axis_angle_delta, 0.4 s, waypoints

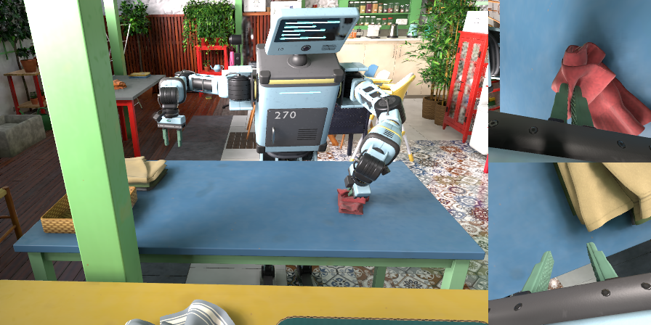R 160 -545 129, 1 -1 -100, -30 -95 0, 52. L 504 139 44, -66 -1 -75, 75 2 -66, 7. Base. Camera 1696 -282 663, -92 3 -38, 3 100 -2

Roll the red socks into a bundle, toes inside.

right position: 0.0 0.0 0.0
left position: 1.0 0.0 0.1; rotation: 0.20 -0.27 -0.94 0.3; gripper: 2.8
base: 0.0 0.0 0.0
